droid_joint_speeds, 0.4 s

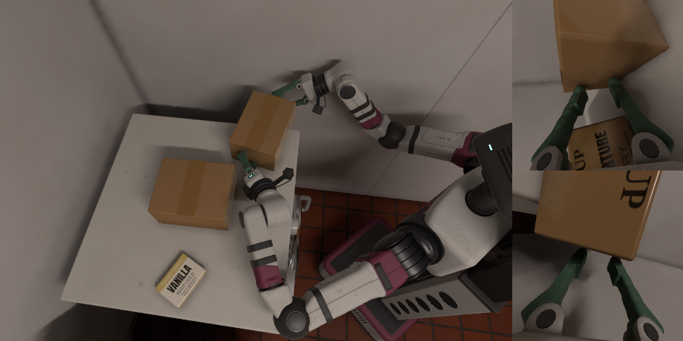R joints 71 -11 72 30 -77 86, 634 120 906, 50 74 -45, 40 26 88, 36. L joints 14 87 107 -100 35 -57, 519 335 903, 90 -24 -36, -42 -27 -87, 36. Torso joints 505. Camera 141 561 1700, 38 -26 -89, -60 -80 -3

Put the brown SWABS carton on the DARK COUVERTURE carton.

[0.01, -0.08, 0.00, -0.08, 0.01, 0.03, 0.64, 0.20, -0.21, 0.03, -0.21, 0.26, 0.09, 0.64, 0.000]
